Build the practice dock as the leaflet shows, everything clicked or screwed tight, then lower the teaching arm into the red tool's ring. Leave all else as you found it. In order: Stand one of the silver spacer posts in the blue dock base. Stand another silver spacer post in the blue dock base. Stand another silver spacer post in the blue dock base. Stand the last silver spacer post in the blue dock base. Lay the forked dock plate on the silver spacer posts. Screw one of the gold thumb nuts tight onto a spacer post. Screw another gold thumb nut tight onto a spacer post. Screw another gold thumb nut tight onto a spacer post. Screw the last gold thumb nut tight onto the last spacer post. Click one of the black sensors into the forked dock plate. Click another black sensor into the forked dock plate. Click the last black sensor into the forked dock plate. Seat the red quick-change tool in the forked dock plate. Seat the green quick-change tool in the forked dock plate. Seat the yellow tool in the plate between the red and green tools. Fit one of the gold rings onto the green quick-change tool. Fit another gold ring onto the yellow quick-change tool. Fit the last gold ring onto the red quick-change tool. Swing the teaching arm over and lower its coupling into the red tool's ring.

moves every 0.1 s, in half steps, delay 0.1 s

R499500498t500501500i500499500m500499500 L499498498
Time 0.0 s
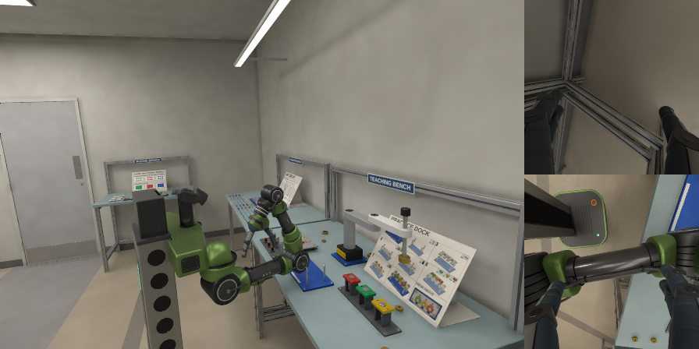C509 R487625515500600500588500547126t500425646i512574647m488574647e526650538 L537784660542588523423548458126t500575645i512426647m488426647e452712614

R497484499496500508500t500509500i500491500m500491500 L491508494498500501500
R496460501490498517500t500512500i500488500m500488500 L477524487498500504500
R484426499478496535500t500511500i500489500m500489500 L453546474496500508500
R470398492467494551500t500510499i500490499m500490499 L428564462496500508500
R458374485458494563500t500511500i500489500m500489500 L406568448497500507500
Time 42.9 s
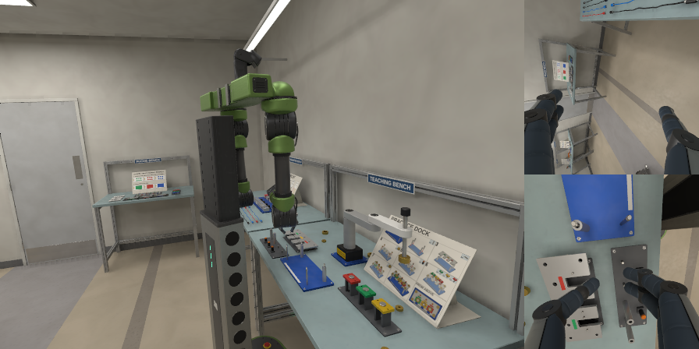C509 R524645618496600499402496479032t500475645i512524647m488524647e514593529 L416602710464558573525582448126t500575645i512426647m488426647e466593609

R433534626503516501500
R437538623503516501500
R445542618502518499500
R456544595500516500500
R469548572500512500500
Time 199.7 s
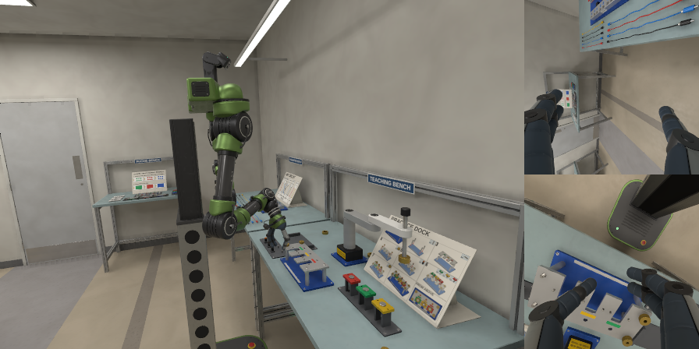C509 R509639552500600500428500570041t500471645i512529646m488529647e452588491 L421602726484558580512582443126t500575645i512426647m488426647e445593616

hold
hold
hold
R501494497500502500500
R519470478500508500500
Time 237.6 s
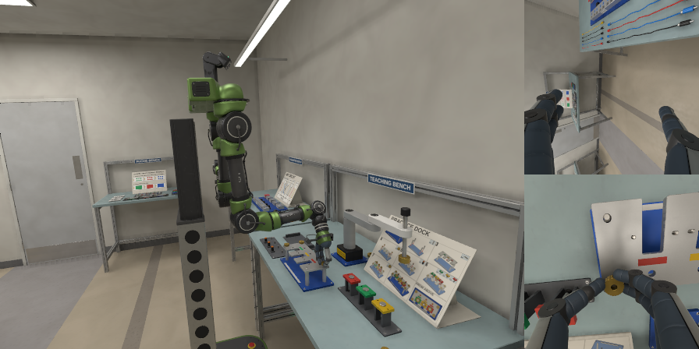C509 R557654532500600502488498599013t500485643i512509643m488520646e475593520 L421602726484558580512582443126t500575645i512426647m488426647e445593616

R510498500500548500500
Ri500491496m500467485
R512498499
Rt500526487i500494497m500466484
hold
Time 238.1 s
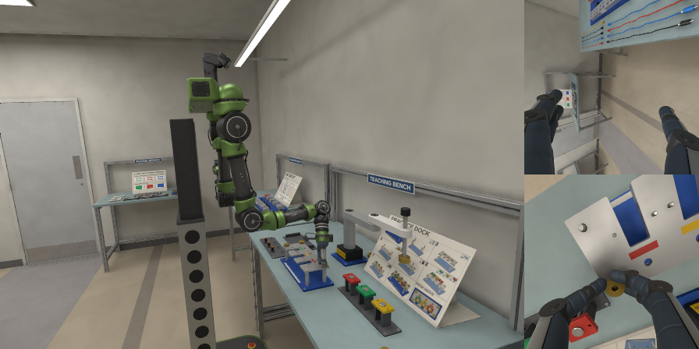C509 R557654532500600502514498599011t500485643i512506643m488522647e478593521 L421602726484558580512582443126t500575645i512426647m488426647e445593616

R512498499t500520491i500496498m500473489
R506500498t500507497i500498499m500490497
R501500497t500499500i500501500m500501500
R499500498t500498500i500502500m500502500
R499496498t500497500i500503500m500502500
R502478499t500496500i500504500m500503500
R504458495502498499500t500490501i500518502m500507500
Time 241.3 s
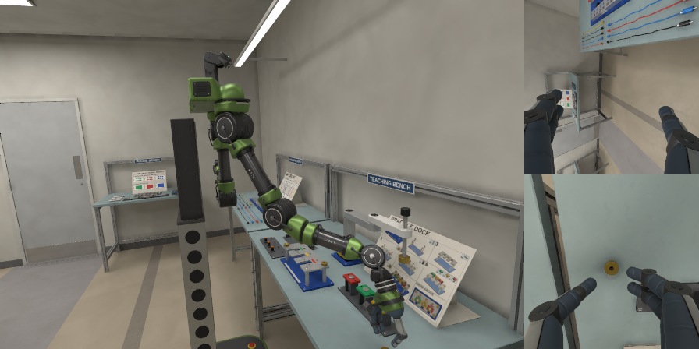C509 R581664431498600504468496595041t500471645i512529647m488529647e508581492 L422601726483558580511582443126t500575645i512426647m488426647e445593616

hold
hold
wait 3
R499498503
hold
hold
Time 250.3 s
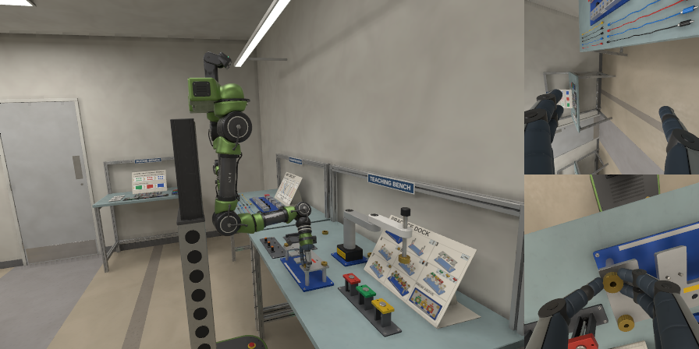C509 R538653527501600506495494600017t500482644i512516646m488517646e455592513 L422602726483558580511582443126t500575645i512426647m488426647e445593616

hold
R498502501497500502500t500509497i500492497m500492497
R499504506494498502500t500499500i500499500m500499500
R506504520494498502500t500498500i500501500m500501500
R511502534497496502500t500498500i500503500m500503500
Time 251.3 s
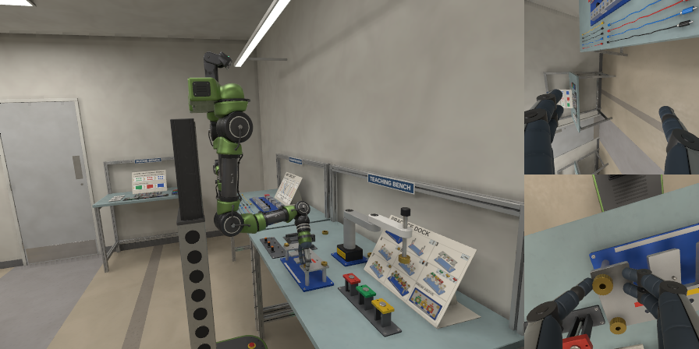C509 R535653531500600501493499600038t500468646i512523646m488524646e455592512 L422601726483558580511582443126t500575645i512426647m488426647e445593616

R486502444503494501500t500508499
R510502444503494501500i500501501
R528500464500494500500t500501500
R540500487500494500500t500499501m500498500
R543500502499494498500m500492500
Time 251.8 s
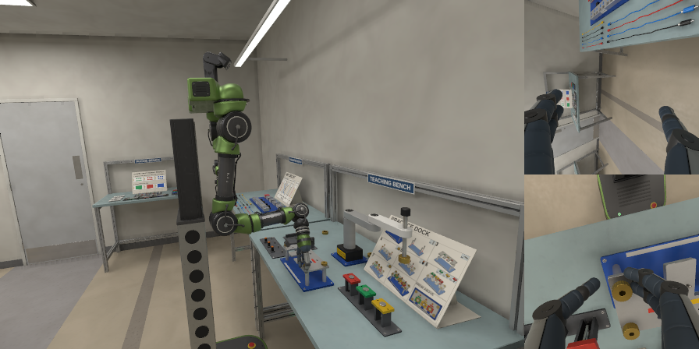C509 R536653524500600503488497599037t500475645i512525647m488533647e453592513 L421602726483558580512582443126t500575645i512426647m488426647e445593616

R527500532m500489499
R511498558499496498500t500499500i500497499m500489498
R488500554500496500500i500494499
R469500533500494500500i500498499m500500499
R458500509500494500500m500504502
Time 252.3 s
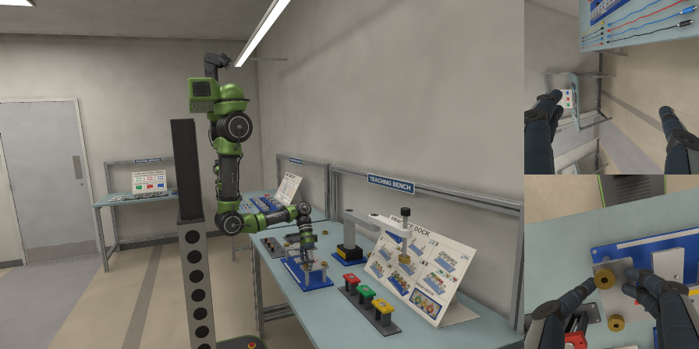C509 R539653531500600502485498599036t500468646i512525647m488519645e457593513 L422601726483558580511582443126t500575645i512426647m488426647e445593616

R453500496501494502500t500506499m500507502
R469500465t500509498m500503501
R492500442501496502500t500510498
R515502444500496500500t500506499
R531500467500494500500t500500501
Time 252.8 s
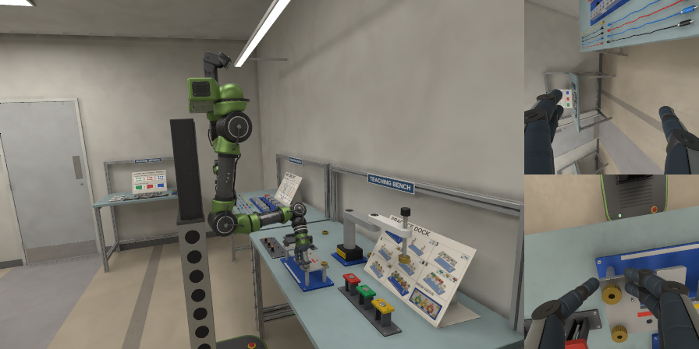C509 R534653525499600503482497598032t500476645i512525646m488527647e450591512 L421602726483558580512582443126t500575645i512426647m488426647e445593616

R539500490t500498501
R543500507499494498500m500492499
R525500534m500489498
R506498559499496498500t500499500i500497500m500489498
R485498552500496500500i500495500m500494499
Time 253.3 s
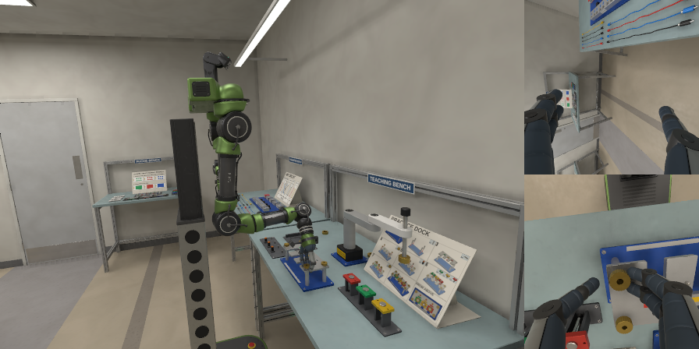C509 R540653528499600502478498598034t500474646i512527647m488524646e456592513 L421602726483558580512582443126t500575645i512426647m488426647e445593616

R467500530500494500500m500501500
R457500505i500499500
R454502490500494500500t500506499m500506501
R472502466t500509499m500502501
R496502442500494500500t500509498i500501500
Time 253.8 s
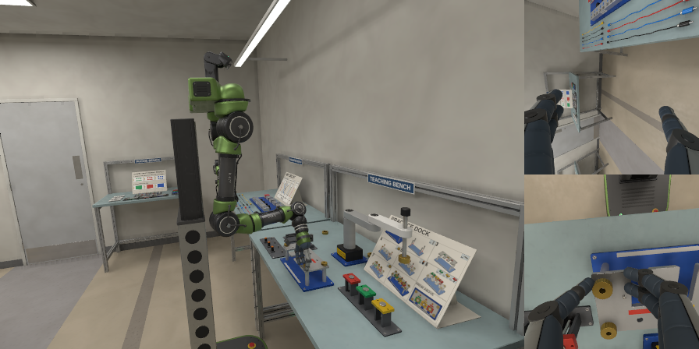C509 R533653530499600502475498597036t500472646i512524647m488525646e451591510 L422601726483558580511582443126t500575645i512426647m488426647e445593616

R520500448
R535500469500496500500t500500499
R542500493500496500500t500498501m500498499
R542500508500494500500t500498501m500492498
R522500536m500490498
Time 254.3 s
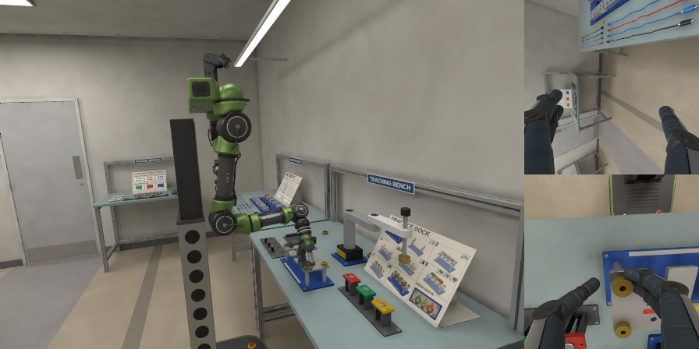C509 R538653524499600502471497596039t500474645i512529647m488532648e452592513 L421602726483558580512582443126t500575645i512426647m488426647e445593616

R501498558499496498500i500496499m500489498
R479498551499496498500i500494499m500494499
R463498528500494500500m500499500
R456498503i500499500m500502501
R455500487503496501500t500506499m500503501
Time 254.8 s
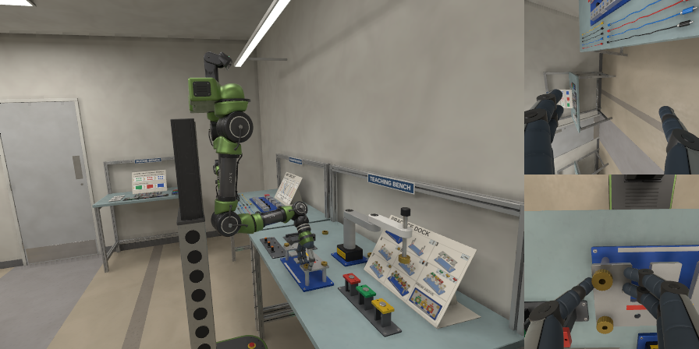C509 R536653531499600501468498595040t500467647i512525646m488523646e453592511 L422601726483558580511582443126t500575645i512426647m488426647e445593616

R474502462503496501500t500509498
R501502441502496499500t500510498
R525500449500494500500
R537500472t500500501
R542500498500494500500
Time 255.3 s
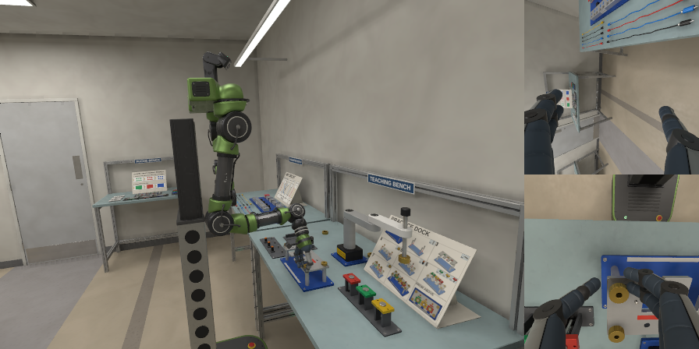C509 R536653524499600503465497594034t500477645i512525646m488532648e449591512 L421602726484558580512582443126t500575645i512426647m488426647e445593616

R541500513t500497500m500492498
R519500538500496500500m500489498
R496498558499496498500t500499500m500489498
R475500549499496498500i500495499m500495499
R461500524500494500500m500501500
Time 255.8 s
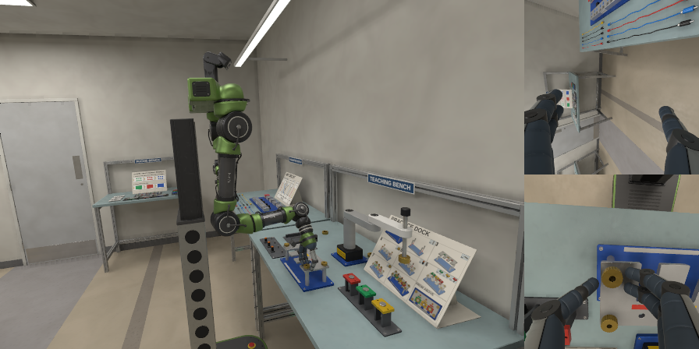C509 R539653531499600502462498592034t500472646i512525647m488522646e453592512 L422602726483558580511582443126t500575645i512426647m488426647e445593616

R457500498
R455500484501496502500t500506498i500501500
R477500460501496502500t500509498i500501500
R504502442500496500500t500510498
R529500451500494500500
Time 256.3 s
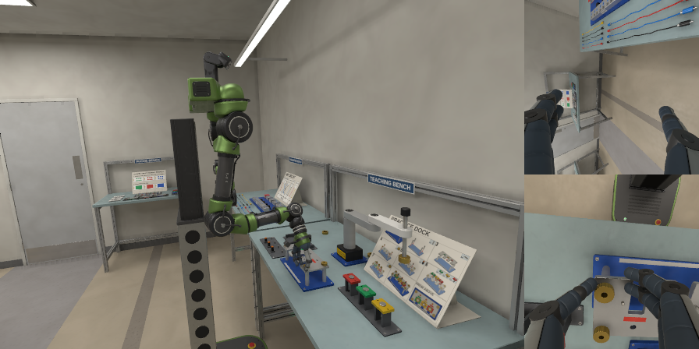C509 R533653528499600502459498591034t500473645i512525646m488524646e448591509 L422602726483558580511582443126t500575645i512426647m488426647e445593616

R539500476t500500501
R543500502500494500500t500498501
R540500516m500492499
R517500539499496498500m500490498
R491498557499496498500t500499500i500497500m500490498
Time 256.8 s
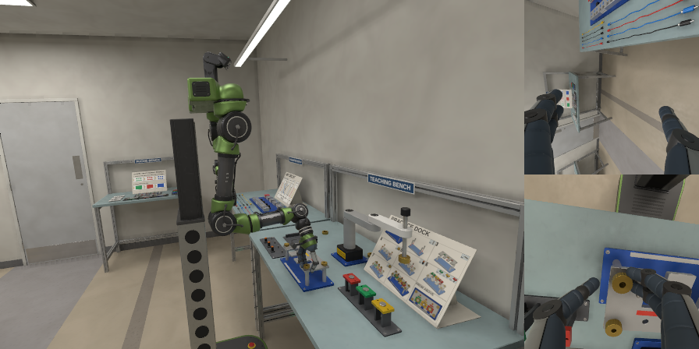C509 R540653526498600502455497589037t500475646i512530647m488527647e452592512 L421602726483558580512582443126t500575645i512426647m488426647e445593616

R470498548499496498500i500494500m500495499
R459498521500494500500i500497500m500500501
R458500495i500499500m500502501
R455500484503496501500t500507499
R465500488t500510498
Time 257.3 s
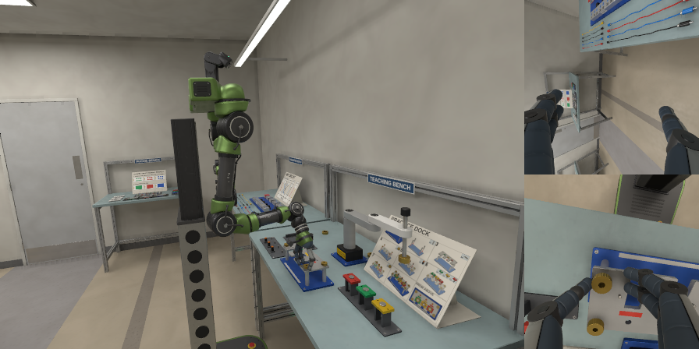C509 R534653530499600501452498588040t500467647i512525647m488524647e448591509 L422601726483558580511582443126t500575645i512426647m488426647e445593616

R478500493t500510498
R492500498t500509498
hold
hold
R517500471500498500500
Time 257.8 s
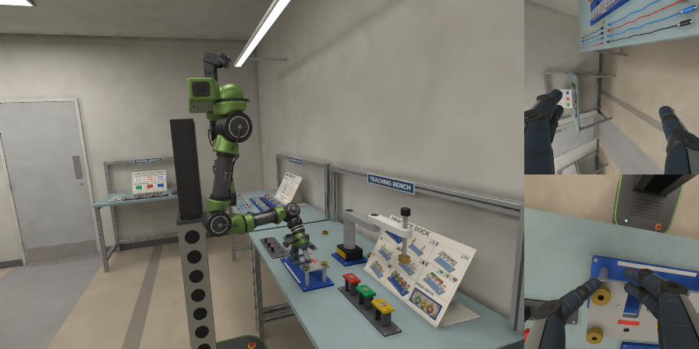C509 R531653529499600502452498588032t500476645i512525647m488524647e445590508 L421602726483558580511582443126t500575645i512426647m488426647e445593616

R531500450500496500500
R542500455500494500500t500501500
R541500479t500497501
R541500503499494498500t500496501
R537500518m500492499
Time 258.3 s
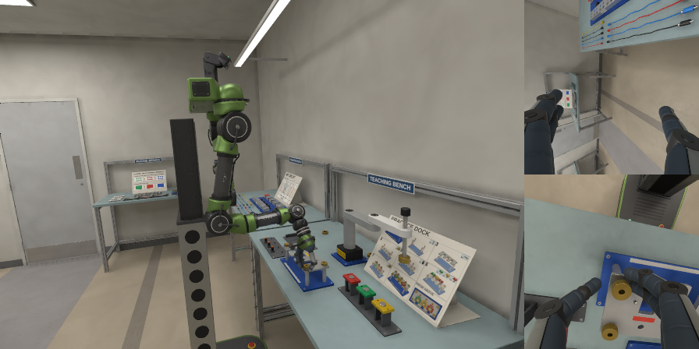C509 R538653524498600503449497586035t500476645i512525647m488533648e448591512 L421602726484558580512582443126t500575645i512426647m488426647e445593616

R513500540499494498500m500490498
R488498557t500499500m500489498
R467500544500496500500i500495499m500495499
R458500519500496500500m500501500
R456500492501496502500i500499500
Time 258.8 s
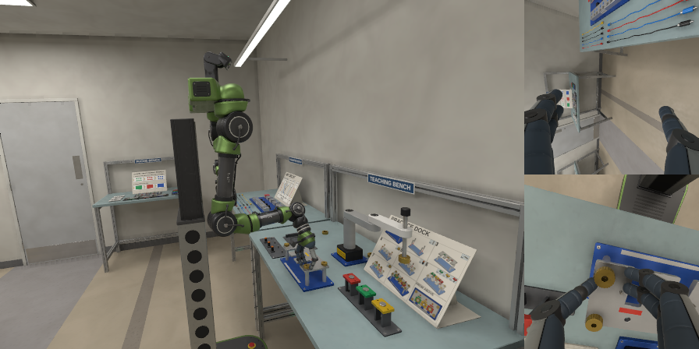C509 R537653531499600502446498584038t500468646i512525647m488523646e450591509 L422602726483558580511582443126t500575645i512426647m488426647e445593616

R458500478501494502500t500506499
R483502458t500509499
R515502444500494500500t500510499
R535500456t500506499
R544500482500496500500t500501500
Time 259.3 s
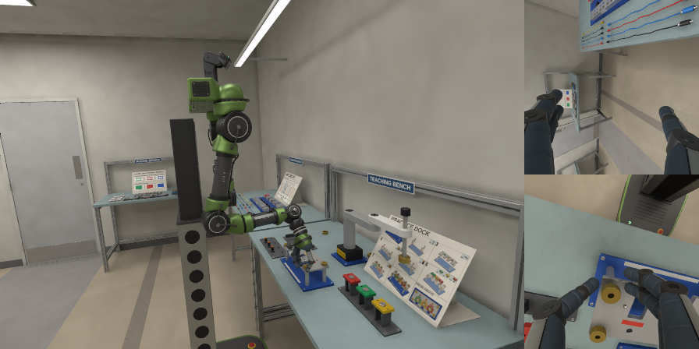C509 R535653524498600502443497582032t500476645i512525647m488527647e445590510 L421602726484558580512582443126t500575645i512426647m488426647e445593616

R542500508500496500500t500498500
R537500523500496500500m500493499
R508500540499494498500m500490499
R482498556m500490498
R462498540499494498500i500495499m500495499
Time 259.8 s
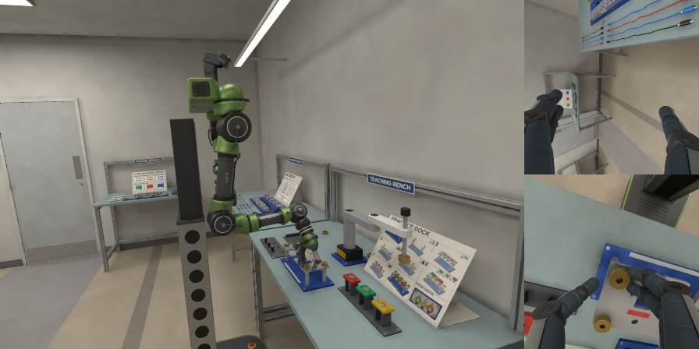C509 R540653529499600502440498580034t500474645i512526647m488524646e450591511 L421602726483558580511582443126t500575645i512426647m488426647e445593616

R456498513m500501500
R458500488501496502500i500499500
R460500474501496502500t500506499
R488502457501496502500t500509499
R519500446500494500500t500510499i500501500
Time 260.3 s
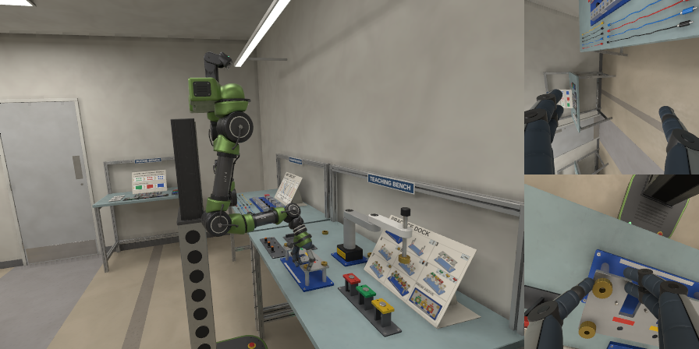C509 R533653528498600502438498578036t500471646i512524647m488525646e443589508 L422601726483558580511582443126t500575645i512426647m488426647e445593616

R541500460t500506499
R544500487500494500500t500500499
R541500511t500498500
R534500525500496500500m500493499
R507500542499496498500m500490499
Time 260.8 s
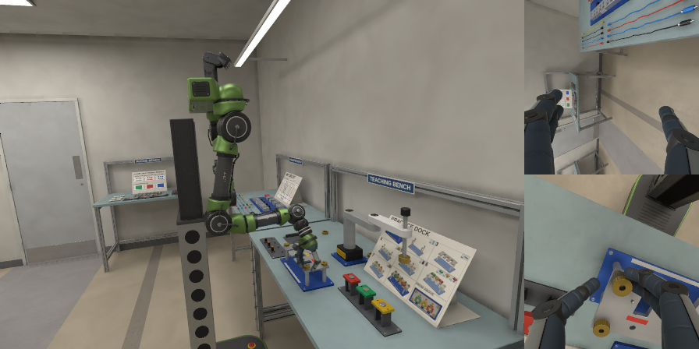C509 R540653525497600502435497576038t500475645i512528647m488532647e448591512 L421602726483558580512582443126t500575645i512426647m488426647e445593616

R477498555501496497500i500497499m500489498
R458498538502496499500t500499500i500494499m500495499
R455498512500494500500i500497499m500500499
R458500485i500499500m500502501
R462502470501496502500t500506499
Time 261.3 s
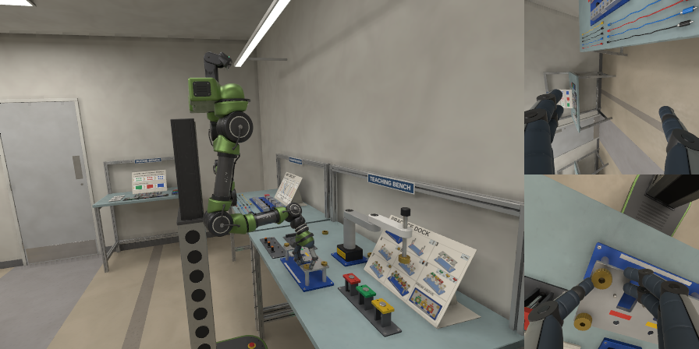C509 R535653530499600501432498574041t500466646i512524646m488523646e445590508 L422602726483558580511582443126t500575645i512426647m488426647e445593616

R490502454501496502500t500510499
R524500447500496500500t500511499m500501500
R543500463500494500500t500506499
R545500491t500500499
R539500514500494500500t500498500
